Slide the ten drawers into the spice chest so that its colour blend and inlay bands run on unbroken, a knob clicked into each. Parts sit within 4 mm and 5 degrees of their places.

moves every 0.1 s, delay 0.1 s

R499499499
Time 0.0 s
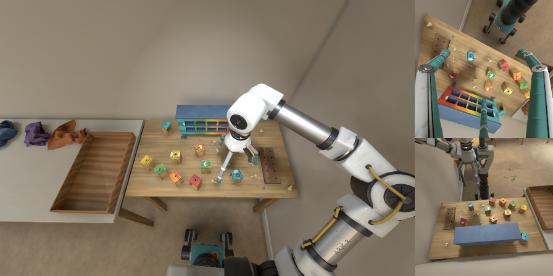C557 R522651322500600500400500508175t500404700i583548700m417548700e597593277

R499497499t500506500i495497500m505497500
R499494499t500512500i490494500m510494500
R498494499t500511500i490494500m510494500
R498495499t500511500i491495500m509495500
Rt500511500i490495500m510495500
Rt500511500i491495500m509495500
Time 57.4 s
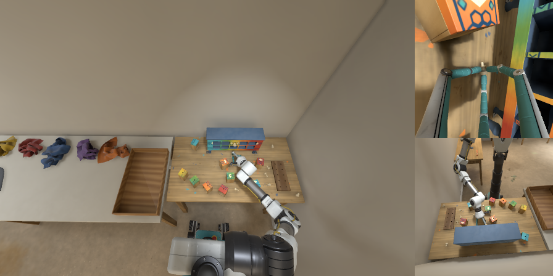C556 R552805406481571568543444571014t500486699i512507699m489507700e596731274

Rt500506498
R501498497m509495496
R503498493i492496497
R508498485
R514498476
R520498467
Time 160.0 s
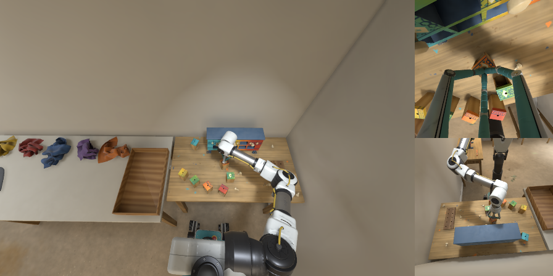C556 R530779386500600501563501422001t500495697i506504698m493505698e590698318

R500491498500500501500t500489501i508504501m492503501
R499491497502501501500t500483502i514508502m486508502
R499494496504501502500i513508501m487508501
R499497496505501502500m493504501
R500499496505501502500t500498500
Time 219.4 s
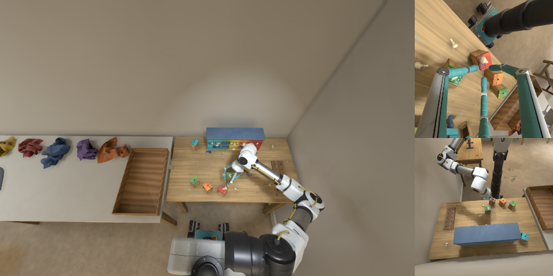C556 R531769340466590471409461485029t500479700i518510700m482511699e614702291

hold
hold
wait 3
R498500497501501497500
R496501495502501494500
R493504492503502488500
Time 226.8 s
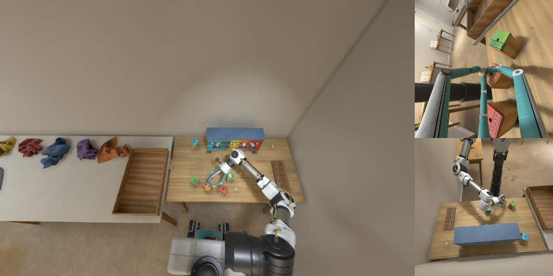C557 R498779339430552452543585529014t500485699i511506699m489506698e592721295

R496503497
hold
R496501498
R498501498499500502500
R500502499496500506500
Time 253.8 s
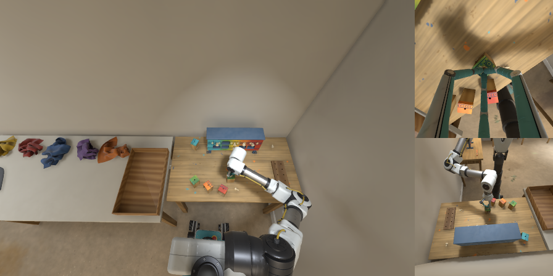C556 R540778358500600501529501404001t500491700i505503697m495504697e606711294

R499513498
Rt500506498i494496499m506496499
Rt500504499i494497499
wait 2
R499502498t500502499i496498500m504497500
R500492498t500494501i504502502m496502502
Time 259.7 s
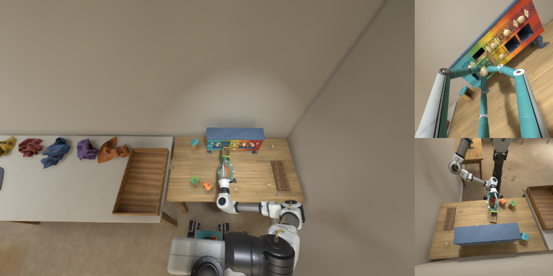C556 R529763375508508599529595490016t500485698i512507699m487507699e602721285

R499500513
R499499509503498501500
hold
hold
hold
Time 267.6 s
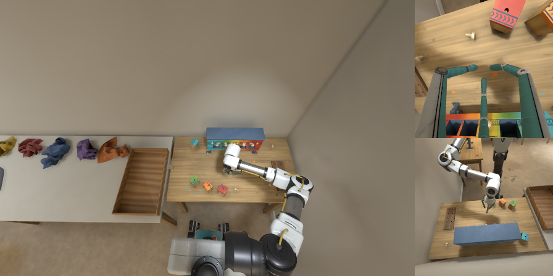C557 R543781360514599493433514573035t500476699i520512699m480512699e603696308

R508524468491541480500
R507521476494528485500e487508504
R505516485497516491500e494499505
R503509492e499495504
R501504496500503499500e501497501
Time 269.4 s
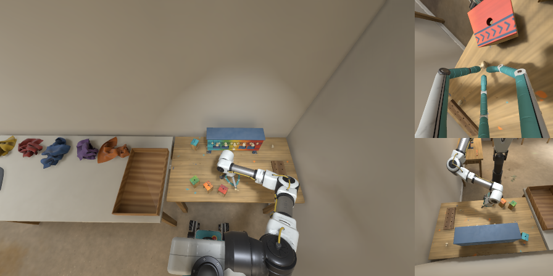C557 R548798341528590467491537592017t500483698i512507697m488507698e594704310

R503516491
R503511494
R502507496
R500503498
hold
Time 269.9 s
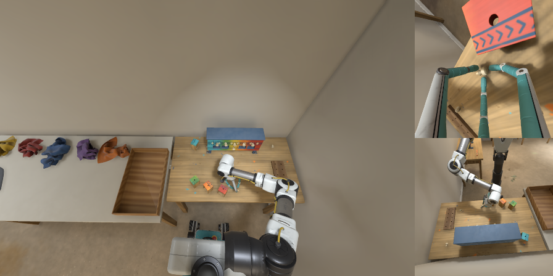C557 R549804338529590467490537592029t500479699i518510699m482510700e594707307

Ri501502501
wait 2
Rt500505500i496499501m505497500
Rt500511500i492496501m510494500
Rt500501500i499500500m502499499
Rt500504498i494497497m506496497
Rt500507497i490495496m510495496
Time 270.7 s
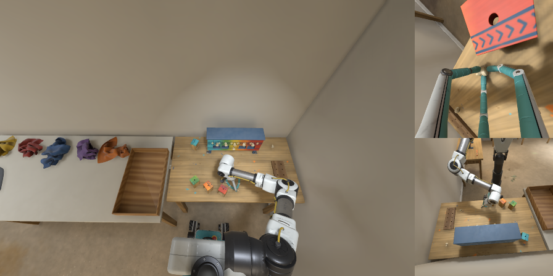C557 R549805338528590467490537592017t500485700i513507700m487507700e594707307

hold
Ri490495497
hold
Ri490494496
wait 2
R498496500
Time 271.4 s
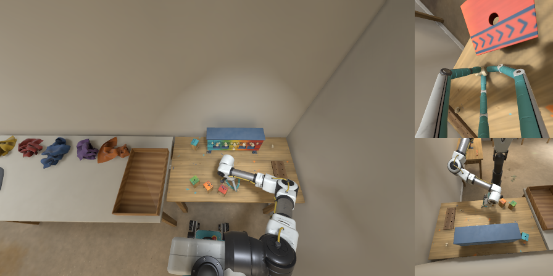C557 R549805338528590467490537592014t500486698i512507699m489505699e594707307

R497493501
R495485503499499501500
R493477504498498504500m509497497
R490466504496495510500
R488457503493492517500e518479501
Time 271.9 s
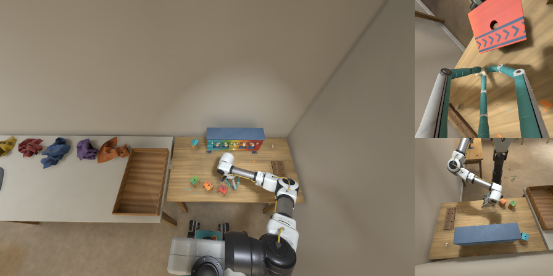C557 R548800339526590466487538592014t500486698i513507699m489506699e595705308

R486450500491488526500e526476496
R485447497490484535500e531476491
R484450494491481541500
R484456493493480544500
R483467492496481546500
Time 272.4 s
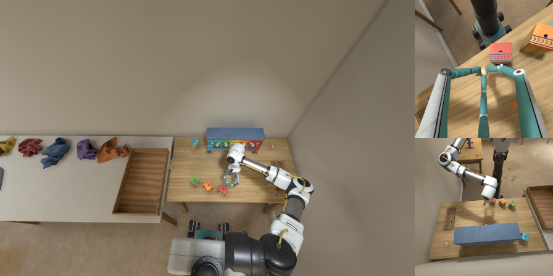C557 R539779338493590457451535580014t500486698i513507699m489506699e605696306

R483477491499482547500
R483488491503484547500t500505499m509498497
R483497491507486546500
R485507492509489542500
R486514493509491536500
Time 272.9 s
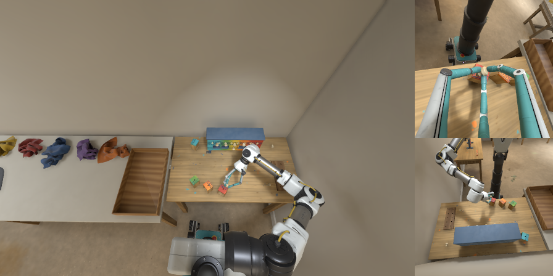C557 R529771334448570451424488563014t500487699i513507699m489506699e614699295

R490517494507494526500
R492517495505497517500
R495513497503499509500
R497509498
R499505499
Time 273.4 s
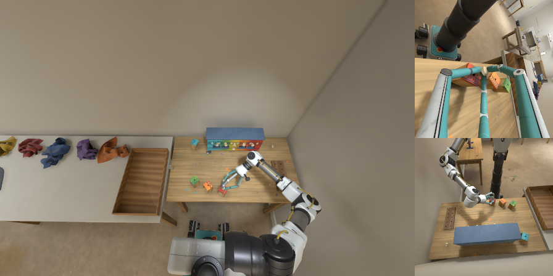C556 R524777333431555452428459556014t500487699i513507699m489506699e612707289

R499502499
Ri489495496
hold
hold
hold
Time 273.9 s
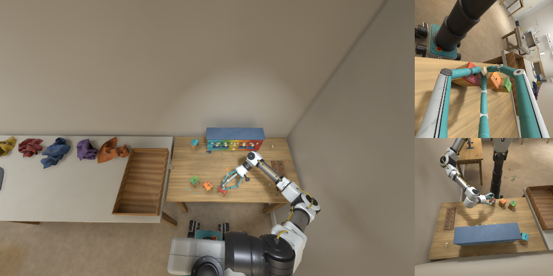C556 R524778333431555453428459556014t500487699i513507699m489506699e612708289

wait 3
R499500499501499500500
R499501499
R498502499501499501500
R498503498501499501500
R498503498
R498503498501499500500
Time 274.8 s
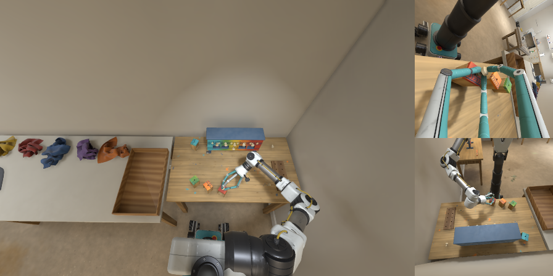C557 R524779333431555452428457554014t500487699i513507699m489506699e611708289

R497503498
R496502497
R496502497
R497501497
R498502499499500502500t500504499i489495496m509498497
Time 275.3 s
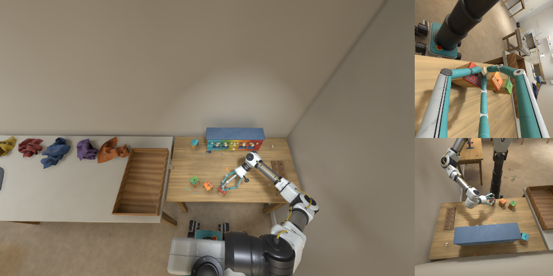C556 R523780332432555452427457554014t500487699i513507699m489506699e611709289

R500502501496500507500
R503504502492500512500e486508509
R504505503489500515500
R504505502491500513500
R502504501494500508500
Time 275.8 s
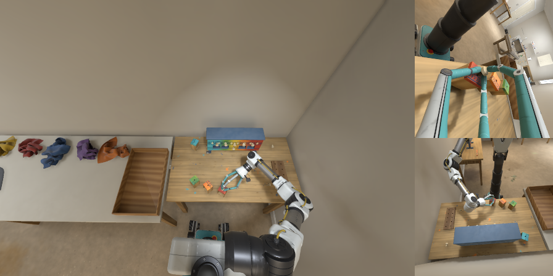C556 R524781332425540448434453558014t500486699i513507699m489506699e606711291

R500503500498500503500
R499501499
Ri489496496
hold
Rt501503499
Rt501503499
Rt500502499i492496497m506498498
Rt500501500i497499499m502499499
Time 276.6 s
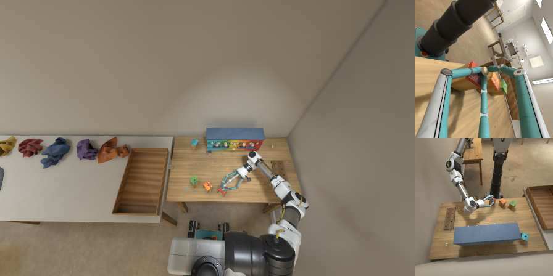C556 R524782333423535446436451560014t500487699i513508699m490507698e603714293

Rt500499500i501500500m499500500
Rt500498500i501501500m499501500
Rt500498500i501501500m498501500
Rt500497500i501501500m498501500
Rt500494500i505502500m494503500
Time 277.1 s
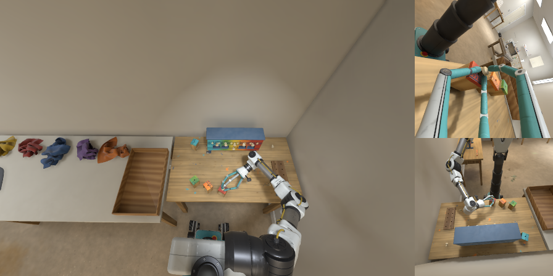C557 R524782333423535446436451560018t500485699i515510699m488507699e603714293

Rt500493500i506503500m493504500
Rt500494501i504502500m494503501
Rt500494501m496502501
Rt500494501m496501501
Rt500494502m496501501
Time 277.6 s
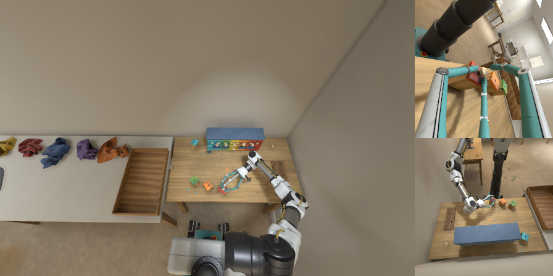C556 R524782333423535446436451560033t500478699i521512699m481512699e603714293

Rt500494502
Rt500494502
R499500499t500494501
R500499499m497500500
Rm497499500
R501498499t500495501
R503498501
R506496503501500498500t500497501m499499501
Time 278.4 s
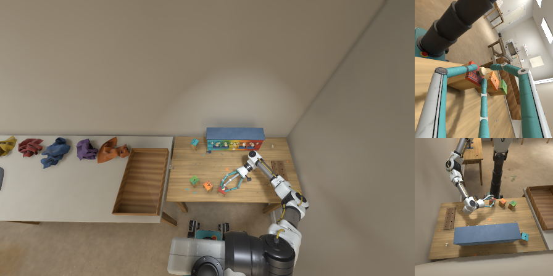C556 R525781333423535446436452560037t500475700i521512699m478513699e603713293

R508494505502501496500t500504499i496498499m504498499
R507490505503502490500t500510497i491495497m510495497
R504487503505502484500t500503500i501500501m501500500
R500484499508504476500t500498501m497502501
R495482496511505471500
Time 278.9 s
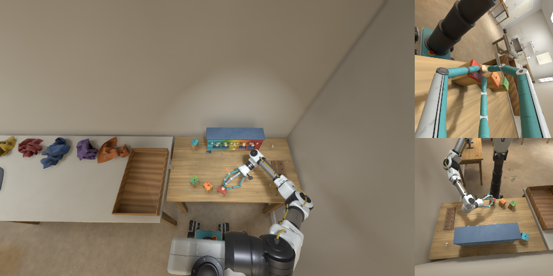C557 R528779335426544449432456559025t500480699i516509698m484509698e608710292

R491481493512507468500
R489483492513508467500
R487486492514510467500
R487488491516511467500
R486491491516511468500
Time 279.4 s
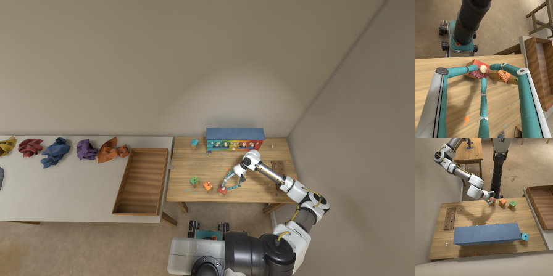C556 R527775334452581466423480561034t500476700i521512700m480512699e618699289

R487493491517511469500
R487496493516511473500
R489498494515510477500
R492499496512508483500
R495499496508505488500
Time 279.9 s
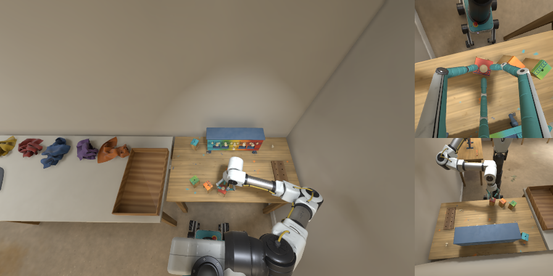C556 R525774333489599492429498570034t500476700i521512700m480512699e612701295

R497499498505503493500
R498499499502501497500
hold
hold
hold
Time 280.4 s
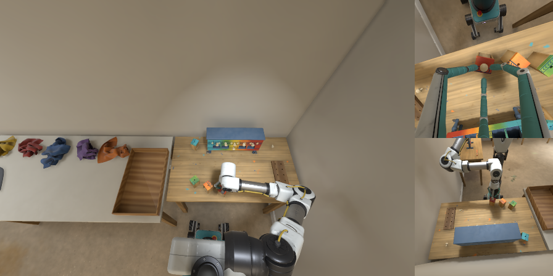C556 R524774333500600500432500573034t500476700i521512700m480512699e608703298

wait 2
Rt500506500i494497500m505498500
R499500499t500512500i489494500m509495500
R499501498t500513499i489494499m510494500
R499502498t500506499i495497499m504497500
R498502498t500503500i497498500m504497500
R498502499t500504499i494497498m505497498
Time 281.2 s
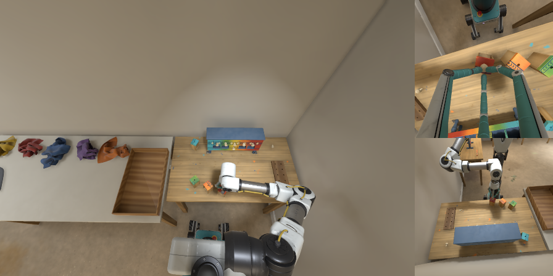C556 R524775333500600500432500573010t500490699i510506699m489506699e608703298

R498502499t500515494i481489491m519489491
R499503499t500502499i497498499m504498499
R499505498t500503499i496497499m504498499
R499506498t500497502i503502502m498502502
R499507499t500500501i499499500m501500500
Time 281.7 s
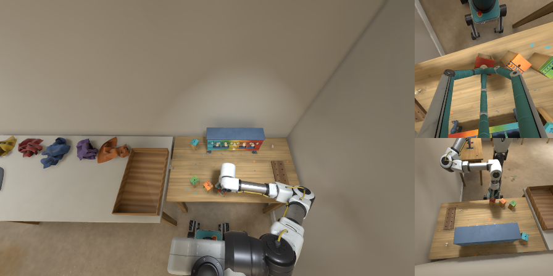C556 R524777332500600500432500573000t500494698i505503698m494503698e608704297

R499508500t500498501i502501501m498501501
R499509499i502502501
R500511498m498502502
R500512498i502503502m497503503
R500513498t500501500i500501501m498503502
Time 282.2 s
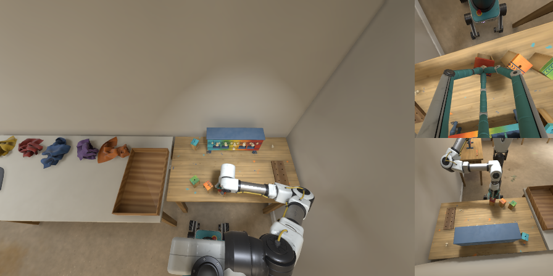C556 R524778333500600501432499573002t500491699i507503698m494502697e608705298

Rt500506498i492496497m505499499
R500513498
hold
hold
hold
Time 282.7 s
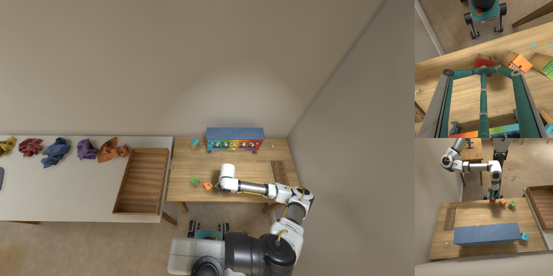C556 R524779334500600501432499573001t500492698i507504698m496502696e608705298

R500502498t500504499i494497498m501500500
R500493498t500496500i502501500m494504502e504493501
R500491499t500487501i511505501m486508503
R499491499501499500500t500484502i514508502m484509503
R499495498500498500500t500490501
R499497498500498500500
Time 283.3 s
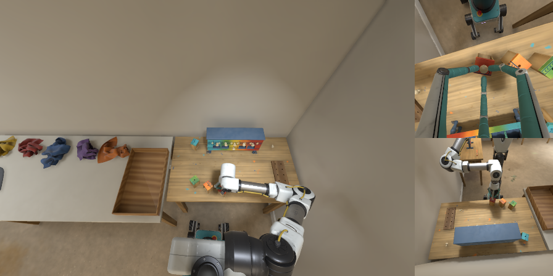C556 R524777332500600500431500573030t500478699i518511699m482510699e608704298

R499499499500498499500
R499499499500498499500
R498500499500498500500
R499501499500498500500
R499505499500498500500
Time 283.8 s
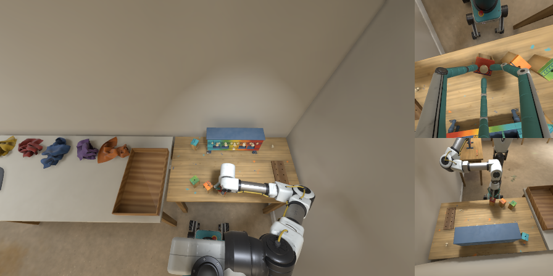C556 R524777332500600500429500571034t500476699i520512700m480512699e608703298

R499509499
R499511499
R499511499
R499508499
hold
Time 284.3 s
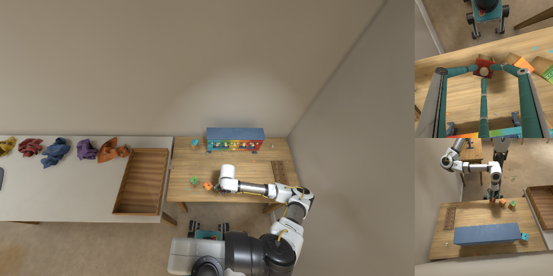C556 R524781332500600500428500570034t500476699i520512700m480512699e608705297

hold
hold
Rt500502500i497498500m502499500
Rt500508500i493496500m507496500
Rt500511500i489494500m510494500
Rt500501500i498499500m502499500
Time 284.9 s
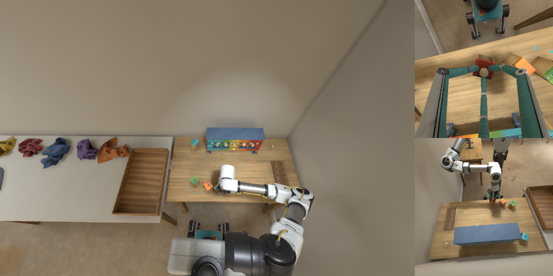C556 R524782332500600500428500570023t500482699i515509700m484509699e608705297

Rt500505498i492495497m508496497
Rt500513495i482490492m518490492
Rt500520492i474486488m525486488
Rt500518493
Ri476486489
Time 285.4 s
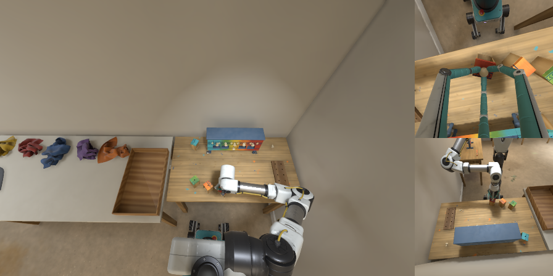C556 R524782332500600500428500570016t500486698i512507699m487508699e608705297

Rt500516494
R499498499
R499495499
R499490500500499500500
R501482502500497500500
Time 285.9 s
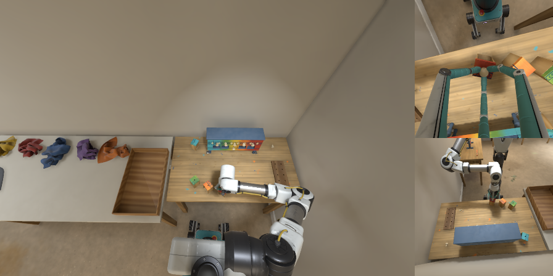C556 R524781332500600500428500570016t500486698i513507699m487508699e608705297

R505474506500493500500
R513467513500484500500
R521464521500475500500
R531465531500464500500i475487488m524486489
R538467538500457500500
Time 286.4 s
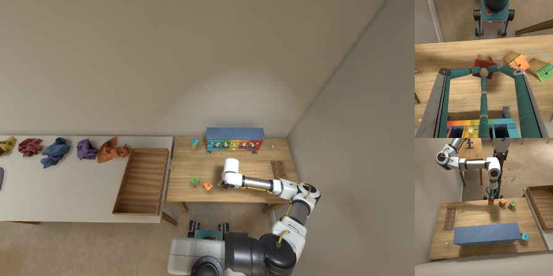C556 R530769338500600500415500553016t500486698i513507699m487508699e611698299

R543472542500451499500
R545475543501449499500
R546480542505447499500
R547485539509447498500
R547492534515447496500e527481471
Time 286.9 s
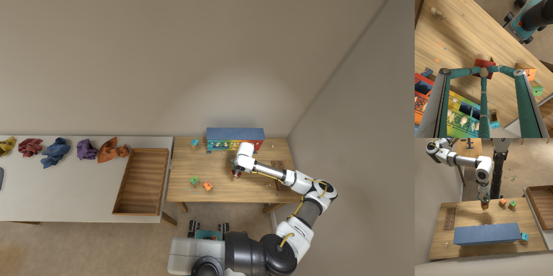C557 R549759356500600503402500483016t500486698i512507699m487508699e619683298

R548499530521448494500e531483460
R548505527527448492500
R548511524530449488500
R546517521532450484500
R543521519533452480500
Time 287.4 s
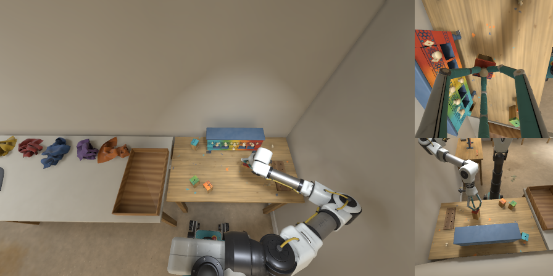C556 R570760372497594535442527423016t500486698i512507699m487508699e631677282

R535522514533456477500
R527520507532460475500
R515518499530465474500
R507516493528470474500
R501515490526474474500i475488489m525486489
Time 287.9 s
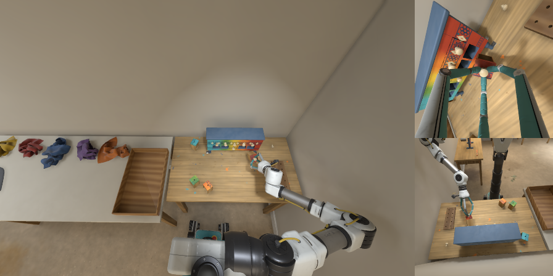C556 R583767379494570571508572431016t500486698i512507698m487508699e637679263

R500515489526477472500
R499515490526479470500
R499516490528480467500
R498517491531481462500
R497518492533483458500e484534510
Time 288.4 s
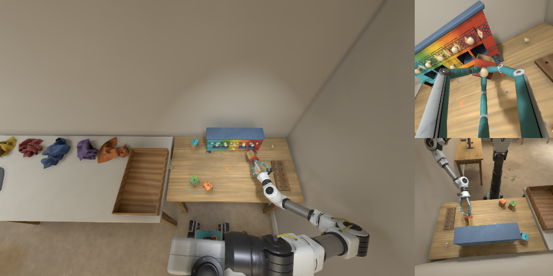C556 R584772377492541591560575471016t500486698i512508699m487507699e635688257

R495517496533486458500
R495515501530490461500
R496511505524494469500
R497508507517497478500
R498503508510499487500
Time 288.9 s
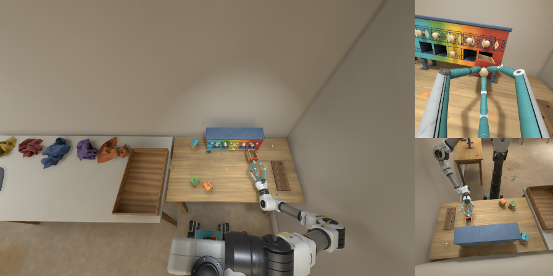C556 R583777378489504599594534509016t500486698i512508699m487508699e627703262

R499500507
hold
R499498501
Rt500516495m525487489
hold
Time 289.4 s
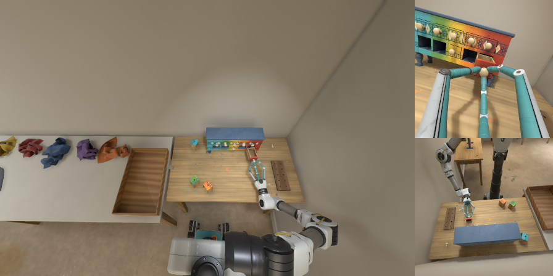C556 R583778380489499599596526511016t500486698i512508699m487508699e623707264

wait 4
Rm526487488
hold
hold
R499497502500501500500
R499495504499502499500
R498495505
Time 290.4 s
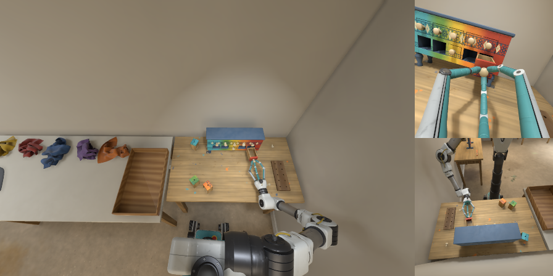C556 R583778380489499599596526511016t500486698i512508699m487508699e624707264

R498497506
R499498506
R499498506
R500498504
R501498502
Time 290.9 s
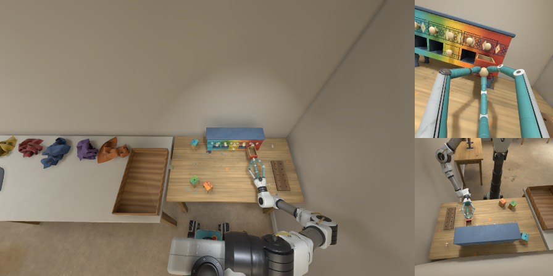C556 R583777383491500600596525509016t500486698i512508699m487508699e623707265

R502499502
R502499502
R499499504500502500500
R496499505500503500500
hold
